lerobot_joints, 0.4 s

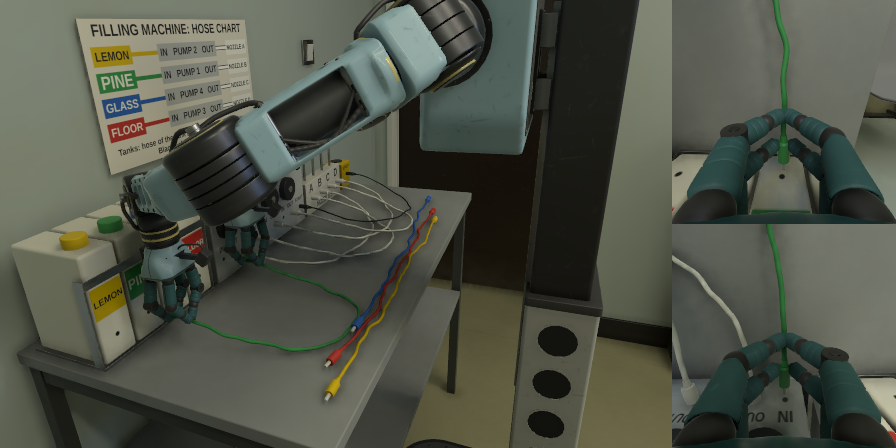R joints 59 -6 -79 47 60 -82 -36, 492 43 65, -6 -1 -100, 3 100 -1, 0, tips 19 -3 130, 19 6 132, -19 12 130, -19 -11 130. L joints 55 46 -75 80 70 -78 -55, 492 271 63, -6 -1 -100, -2 100 0, 0, tips 19 5 131, 19 -5 132, -19 -12 130, -19 11 130. Torso joints 802. Base. Camera -61 815 501, 39 -85 -37, -92 -40 -5
{"right_j1.pos": 59.3, "right_j2.pos": -6.2, "right_j3.pos": -78.6, "right_j4.pos": 46.7, "right_j5.pos": 60.4, "right_j6.pos": -81.7, "right_j7.pos": -36.0, "right_grip.pos": 0, "right_thumb_x.pos": 19.2, "right_thumb_y.pos": -3.1, "right_thumb_z.pos": 130.2, "right_index_x.pos": 18.6, "right_index_y.pos": 6.0, "right_index_z.pos": 131.6, "right_middle_x.pos": -18.6, "right_middle_y.pos": 11.9, "right_middle_z.pos": 130.2, "right_ring_x.pos": -18.6, "right_ring_y.pos": -11.2, "right_ring_z.pos": 129.8, "left_j1.pos": 54.7, "left_j2.pos": 45.6, "left_j3.pos": -75.1, "left_j4.pos": 80.2, "left_j5.pos": 69.8, "left_j6.pos": -77.7, "left_j7.pos": -55.2, "left_grip.pos": 0, "left_thumb_x.pos": 19.0, "left_thumb_y.pos": 4.9, "left_thumb_z.pos": 131.4, "left_index_x.pos": 18.6, "left_index_y.pos": -5.3, "left_index_z.pos": 131.6, "left_middle_x.pos": -18.6, "left_middle_y.pos": -11.7, "left_middle_z.pos": 130.0, "left_ring_x.pos": -18.6, "left_ring_y.pos": 11.4, "left_ring_z.pos": 130.4, "t1.pos": 801.8, "forward.pos": 0.0, "left.pos": 0.0, "turn_left.pos": 0.0}

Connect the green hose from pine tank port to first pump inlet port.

{"right_j1.pos": 59.6, "right_j2.pos": -8.8, "right_j3.pos": -78.4, "right_j4.pos": 40.6, "right_j5.pos": 60.5, "right_j6.pos": -79.4, "right_j7.pos": -40.4, "right_grip.pos": 0, "right_thumb_x.pos": 18.8, "right_thumb_y.pos": 28.2, "right_thumb_z.pos": 106.1, "right_index_x.pos": 18.6, "right_index_y.pos": -38.9, "right_index_z.pos": 88.6, "right_middle_x.pos": -18.6, "right_middle_y.pos": -31.3, "right_middle_z.pos": 93.5, "right_ring_x.pos": -18.6, "right_ring_y.pos": 31.6, "right_ring_z.pos": 94.2, "left_j1.pos": 54.9, "left_j2.pos": 43.7, "left_j3.pos": -75.4, "left_j4.pos": 77.1, "left_j5.pos": 69.1, "left_j6.pos": -77.0, "left_j7.pos": -57.2, "left_grip.pos": 0, "left_thumb_x.pos": 18.7, "left_thumb_y.pos": -28.6, "left_thumb_z.pos": 105.3, "left_index_x.pos": 18.6, "left_index_y.pos": 39.9, "left_index_z.pos": 87.8, "left_middle_x.pos": -18.6, "left_middle_y.pos": 31.8, "left_middle_z.pos": 94.4, "left_ring_x.pos": -18.6, "left_ring_y.pos": -32.2, "left_ring_z.pos": 93.7, "t1.pos": 801.8, "forward.pos": -0.1, "left.pos": 0.0, "turn_left.pos": 0.0}
